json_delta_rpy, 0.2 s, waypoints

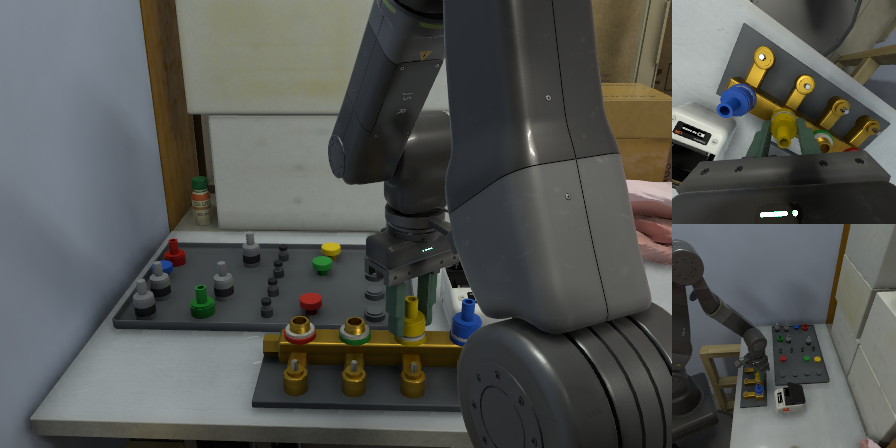R 396 -47 822, -1 0 -100, -25 97 0, 35. Base. Camera -186 249 1228, 87 -30 -39, -33 -94 -1

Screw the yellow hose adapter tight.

{"arm": {"position": {"x": 0.2, "y": -0.7, "z": 1.6}, "rotation": {"roll": 0.0, "pitch": 0.1, "yaw": 0.3}, "grip": 0.43}, "base": {"forward": -0.1, "left": 0.0, "turn_left": 0.0}}
